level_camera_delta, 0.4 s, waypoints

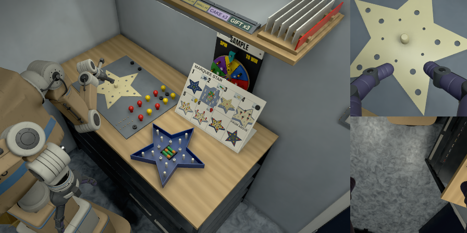R -264 741 287, 0 100 0, 41 0 91, 126, tips 0 -74 146, 0 74 147. L -363 1020 1091, 18 84 52, 95 0 -32, 36, tips 0 26 146, 0 -26 146. Base. Camera 1158, 1 77 64, 100 -1 0

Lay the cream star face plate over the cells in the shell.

R502499509499500500500 L502505507499500500499t500500500i500500500 B489563500
